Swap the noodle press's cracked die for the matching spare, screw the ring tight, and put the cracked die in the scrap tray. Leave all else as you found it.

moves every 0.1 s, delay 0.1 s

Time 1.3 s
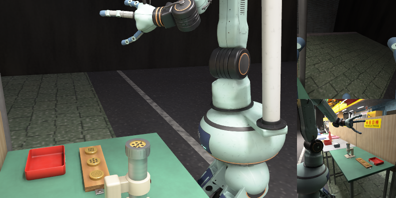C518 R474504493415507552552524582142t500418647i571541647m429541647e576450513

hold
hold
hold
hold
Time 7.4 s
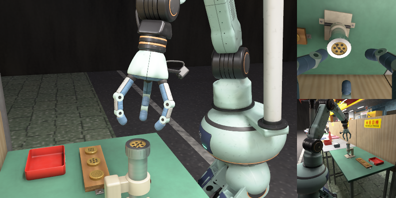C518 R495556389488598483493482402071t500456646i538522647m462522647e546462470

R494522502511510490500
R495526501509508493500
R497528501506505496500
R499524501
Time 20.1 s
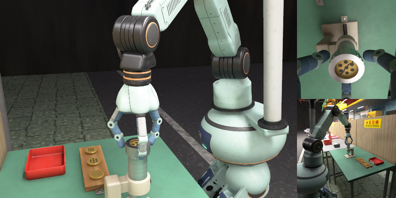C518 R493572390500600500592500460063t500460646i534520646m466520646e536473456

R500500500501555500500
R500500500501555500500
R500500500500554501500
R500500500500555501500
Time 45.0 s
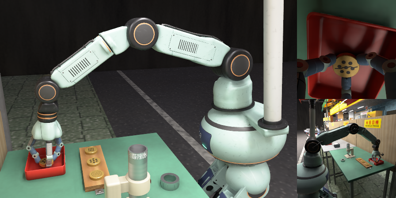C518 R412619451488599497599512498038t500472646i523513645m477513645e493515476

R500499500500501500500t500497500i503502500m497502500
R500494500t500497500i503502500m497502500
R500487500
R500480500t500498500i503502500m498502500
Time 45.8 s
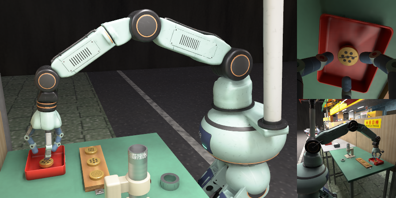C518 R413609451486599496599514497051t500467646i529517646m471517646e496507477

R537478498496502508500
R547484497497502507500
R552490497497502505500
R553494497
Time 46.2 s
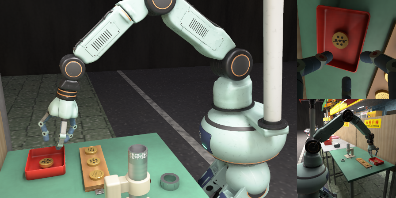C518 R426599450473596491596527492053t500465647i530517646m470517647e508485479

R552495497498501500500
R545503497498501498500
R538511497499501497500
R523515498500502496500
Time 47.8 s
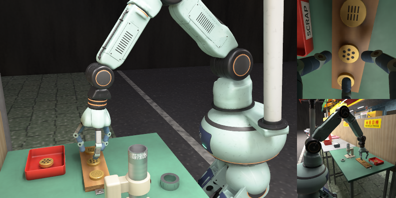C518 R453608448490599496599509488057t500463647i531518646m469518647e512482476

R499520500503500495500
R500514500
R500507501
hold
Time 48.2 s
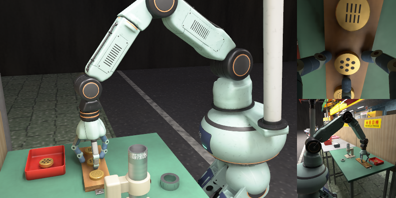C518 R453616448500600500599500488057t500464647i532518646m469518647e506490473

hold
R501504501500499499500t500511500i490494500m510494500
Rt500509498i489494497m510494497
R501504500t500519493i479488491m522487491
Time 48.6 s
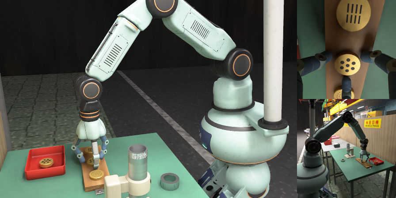C518 R452616448499600500599501489050t500466647i528516647m472516647e506490474

Rt500525489i472484484m527484484
Rt500520492i474486486m525486487
R500502500
hold
R500502500500501500500
R501496500
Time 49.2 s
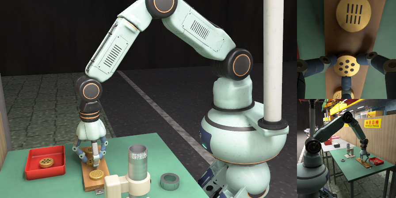C518 R453617449500600500599500489037t500474644i524513644m477513644e506490474

R501488499
R504474495498499504500
R509463489496497508500
R514457482495494510500
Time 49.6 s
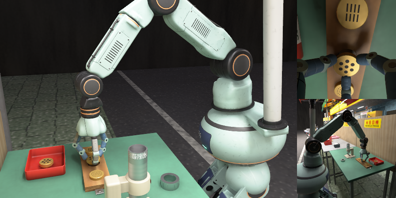C518 R453612448498600499599502488037t500474645i523513644m477513645e509486474

R518458475495492510500m526487486
R521459471495492510500
R522459470495491509500
R523461469495490508500
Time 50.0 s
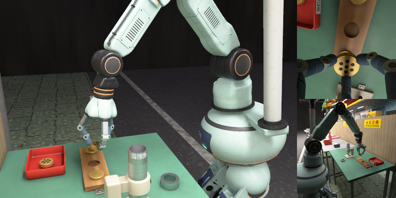C518 R460593437483598491598517498037t500474645i523513644m477513645e524471476

R522463468496490507500
R524464466498490504500
R525467464500489501500
R525472462502488497500
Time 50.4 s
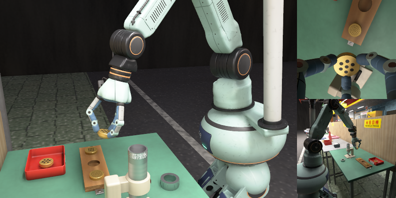C518 R470577423475595482595528511037t500474645i523513644m477513645e537462478

R526476459504488494500
R527481457506488493500
R527487457507488492500
R527492459508489492500
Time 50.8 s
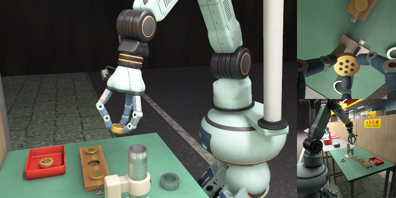C518 R482566406484597485593520529037t500474645i523513644m477513645e541462473

R524497463508490492500
R516503475509493493500
R507508488508496494500
R502507496504498496500
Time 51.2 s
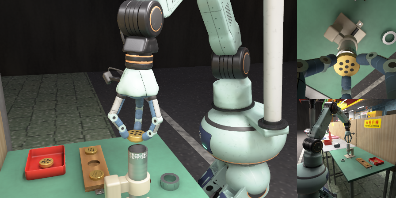C518 R492565391496600496590505544037t500474645i523513644m477513645e539469461

R500502499501500498500
Ri475487487m526487486
hold
R500501500
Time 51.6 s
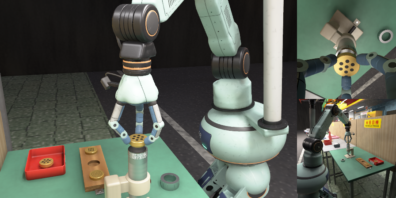C518 R493567390500600500589500545037t500474645i523513644m477513645e537472457

R499504500
R499507501
R500508501
R500508500
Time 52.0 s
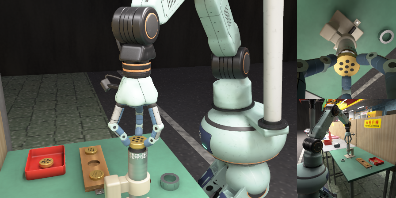C518 R492568390500600500589500545037t500474645i523513645m477513645e537472457

R500508500
R500506500
R500503500
hold
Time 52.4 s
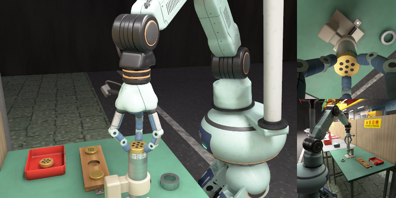C518 R492571390500600500589500545037t500474645i524514645m477513645e536473456

Ri474488487m526487486
hold
Rt500514494i480490491m520490490
R500501500500499500500t500505499i493496498m507496498
R500501500500498500500t500499500i501500500m499500500
R500501500500499500500t500497500i503501500m498501500
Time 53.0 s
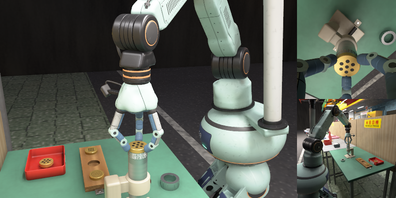C518 R492571390500600500589500546039t500473645i524514645m476514645e536473456

R500499500500501500500t500495500i504502500m496502500
R500494500t500487501i511506501m489507501
R501487501t500487501m489507501
R505482507497499503500t500491501m492505501
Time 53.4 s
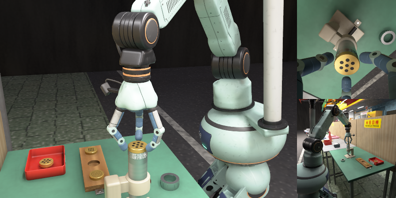C518 R492570390500600500589500546055t500464646i531518646m469518646e536473457

R511481516493498506500
R519494528491497507500
R525511538491496507500
R527523541492496507500
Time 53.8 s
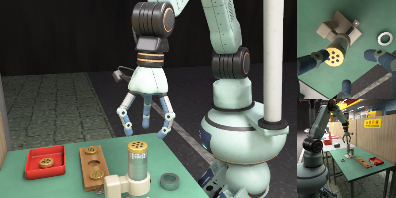C518 R498566399491599489587513548067t500459646i536521646m464521646e543463468

R526527540493496507500
R524532537495496506500
R522537534496496505500
R520541529500496502500
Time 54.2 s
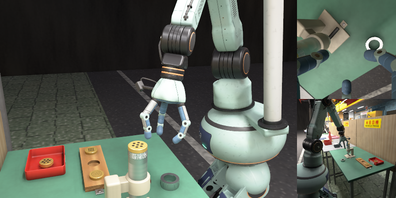C518 R509578415482596479582526551067t500459646i536521646m464521646e551456481

R516542524504496499500
R511542517506496496500
R508539512508496494500
R504530507509496494500
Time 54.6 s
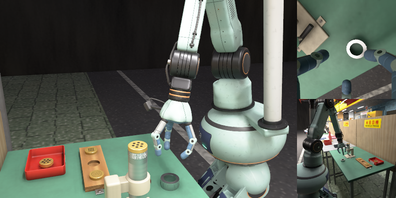C518 R515596424486598483579521558067t500459646i536521646m464521646e546459476

R501518501508497494500
R500509500506499496500
hold
hold
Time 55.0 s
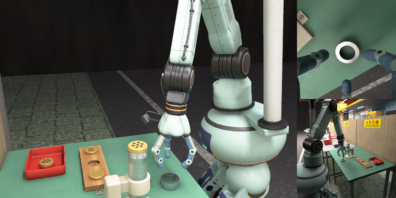C518 R516603426494600493578510562067t500459646i536521646m464521646e540465468

hold
R500504499501500499500
R500510498502500498500
R499518497504499496500
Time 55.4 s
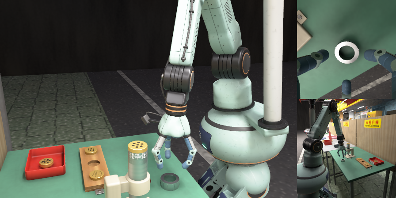C518 R516605426495600494578508562067t500459646i536521646m464521646e540465467

R498525497506499495500
R498527498504500497500
R500526499
R500520500500500500500
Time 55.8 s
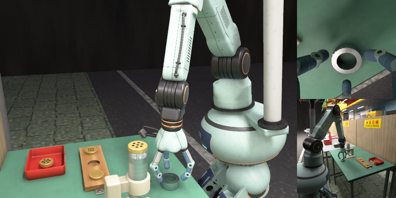C518 R516615425500600500578500562067t500459646i536521646m464521646e534473459

R500513500
R500507500
hold
hold
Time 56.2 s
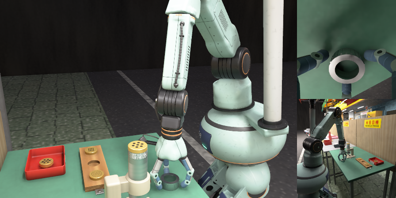C518 R516620425500600500578500563067t500459646i536521646m464521646e531477455

hold
R500500500500499500500t500511500i490494500m510494500
Rt500503500i496498500m504497500
Rt500511498i486492497m514492497
Rt500501500i499500500m501499500
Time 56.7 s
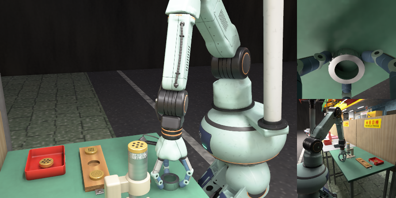C518 R516620425500600500577500563055t500465646i531518646m469518646e531477455

Rt500510498i488493497m512493497
Rt500518494i478488491m522487491
Rt500524491i471483486m530483486
R500499500500501500500
R500493500i472484486m528484486
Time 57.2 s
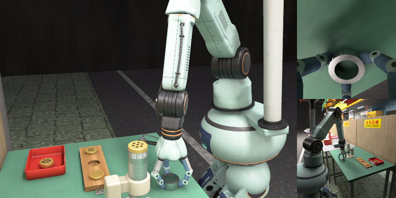C518 R516620425500600500578500563050t500467646i529516646m471516646e531477455

R500485500t500522492i472485487m527485487
R499473498497499502500t500521492i473485487
R497462496495499504500i473486487m526485487
R495454493495498504500
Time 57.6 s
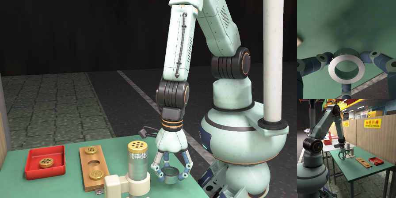C518 R515612424498600497577504563050t500467646i529516646m472516646e534473459

R493451489497497503500
R491449486498497502500
R490449485499497501500
R488451481500497500500
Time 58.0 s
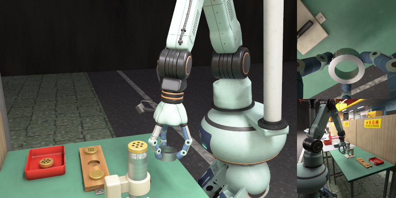C518 R512590419493599492575510566050t500467646i529517646m471516646e543462471

R486454478500497499500
R482457472500497500500
R479463469501497500500
R476469465502497499500
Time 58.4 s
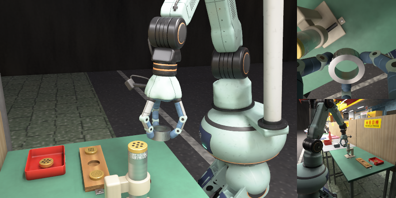C518 R505570409494599492572510569050t500467646i529517646m471516646e547459475

R475476462503497498500
R475486462504497496500t500520493i474486488m526486488
R478497468505498496500
R486507480504499498500
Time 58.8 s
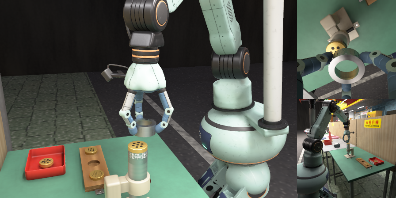C518 R495562394499600498569502573050t500467646i529516646m472516646e541466464

R495511492
R500508499
R500503501499500500500
hold
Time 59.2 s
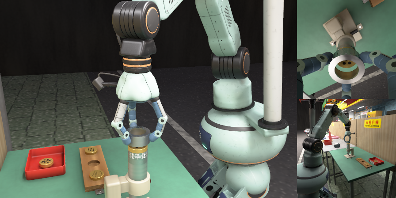C518 R493565390500600500568500573050t500467646i529516646m472516646e537472457

hold
R501502499
R501506499
R500509500
